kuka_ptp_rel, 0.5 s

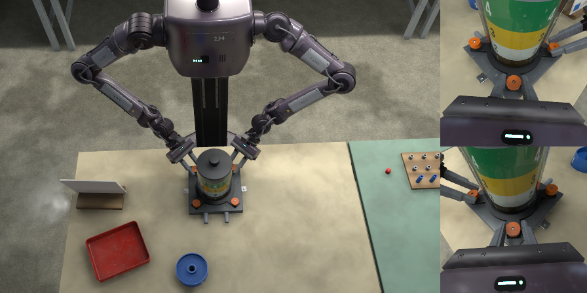R joints -7 54 -59 115 6 -18 -152, 331 -72 53, 53 56 -64, 72 -69 -1, 32. L joints 43 56 -120 114 29 -22 -133, 329 77 53, 53 -55 -65, -72 -69 0, 32. Torso joints 809. Base. Camera 1251 -10 1643, -54 2 -84, 4 100 0

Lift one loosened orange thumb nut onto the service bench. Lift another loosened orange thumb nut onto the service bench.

R: PTP_REL {A1 0.05, A2 -0.02, A3 0.03, A4 0.03, A5 -0.11, A6 -0.09, A7 0.12}
R: GRIP(0.0)
L: PTP_REL {A1 0.08, A2 -0.01, A3 0.06, A4 0.04, A5 -0.24, A6 -0.11, A7 0.18}
L: GRIP(0.0)
